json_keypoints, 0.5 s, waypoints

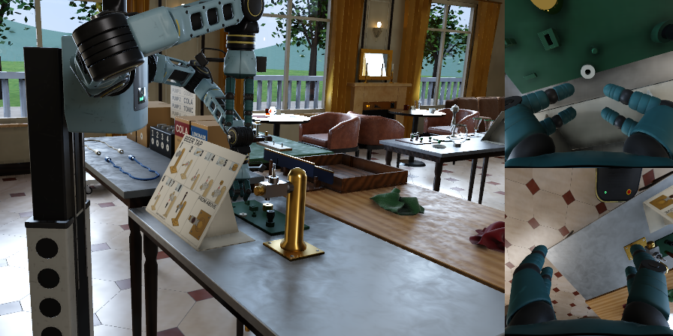R 372 -300 419, 0 0 -100, 0 100 0, 112, tips 19 -66 131, 19 66 131, -19 66 131, -19 -66 131. L 384 282 64, 0 0 -100, 22 -98 0, 33, tips 19 25 109, 19 -25 110, -19 -25 110, -19 25 110. Base. Camera 364 -1348 544, 4 98 -22, 100 -3 4
{"right": {"points": [372.6, -300.2, 539.5, 372.3, -366.0, 419.5, 372.3, -234.3, 419.5], "thumb": [18.6, -65.9, 131.2], "index": [18.6, 65.7, 131.2], "middle": [-18.6, 65.7, 131.2], "ring": [-18.6, -65.7, 131.2]}, "left": {"points": [384.7, 282.2, 183.9, 390.0, 256.2, 63.9, 378.5, 308.0, 63.9], "thumb": [18.6, 24.5, 109.5], "index": [18.6, -24.8, 109.9], "middle": [-18.6, -24.6, 109.6], "ring": [-18.6, 24.6, 109.6]}, "base": [0.0, 0.0, 0.000]}

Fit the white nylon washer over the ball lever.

{"right": {"points": [372.3, -300.3, 539.5, 372.1, -366.2, 419.6, 372.2, -234.5, 419.5]}, "left": {"points": [384.2, 284.9, 127.9, 389.6, 258.8, 7.9, 378.1, 310.9, 7.9], "thumb": [18.6, 25.2, 109.2], "index": [18.6, -24.8, 109.7], "middle": [-18.6, -24.4, 109.6], "ring": [-18.6, 24.4, 109.6]}}
